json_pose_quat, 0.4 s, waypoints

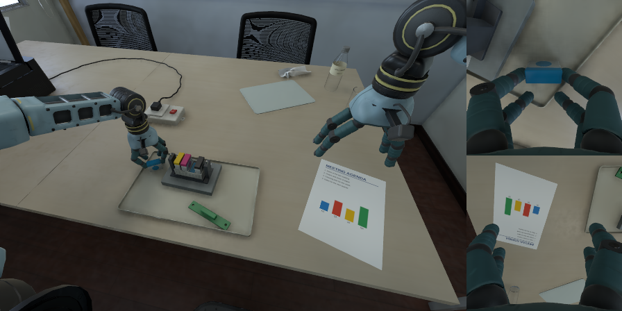R 451 -165 261, 0 0 -100, 0 100 0, 112, tips 19 -66 131, 19 66 131, -19 66 131, -19 -66 131. L 513 374 39, 0 1 -100, -53 85 0, 39, tips 19 27 132, 19 -29 132, -19 -23 131, -19 23 131. Base. Camera 131 16 554, 65 13 -75, 20 -98 0
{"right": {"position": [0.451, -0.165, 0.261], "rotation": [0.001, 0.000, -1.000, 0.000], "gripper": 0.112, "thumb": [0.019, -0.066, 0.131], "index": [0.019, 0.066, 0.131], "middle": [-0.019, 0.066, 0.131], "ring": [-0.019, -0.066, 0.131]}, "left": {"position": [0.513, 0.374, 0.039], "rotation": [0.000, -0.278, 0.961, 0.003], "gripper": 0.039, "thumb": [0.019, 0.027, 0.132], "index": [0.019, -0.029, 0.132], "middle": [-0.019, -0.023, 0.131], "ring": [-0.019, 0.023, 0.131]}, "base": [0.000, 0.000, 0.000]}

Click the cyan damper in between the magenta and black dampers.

{"left": {"position": [0.513, 0.374, 0.038], "gripper": 0.022, "thumb": [0.019, -0.009, 0.114], "index": [0.019, 0.023, 0.100], "middle": [-0.019, 0.019, 0.108], "ring": [-0.019, -0.019, 0.107]}}
